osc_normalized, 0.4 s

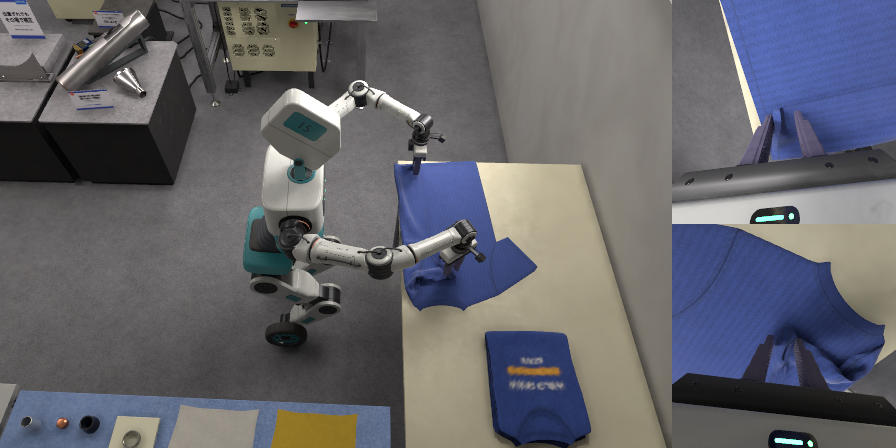R 612 -240 838, 0 0 -100, -83 -56 0, 37. L 522 261 832, 0 1 -100, -4 -100 -1, 37. Base. Camera 230 -1132 2446, -2 56 -83, 100 1 -2

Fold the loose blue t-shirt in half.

[-0.003, 0.004, 0.016, 0.000, 0.000, 0.000, 0.43, 0.003, -0.003, 0.013, 0.000, 0.000, 0.000, 0.43, 0.000, 0.000, 0.000]
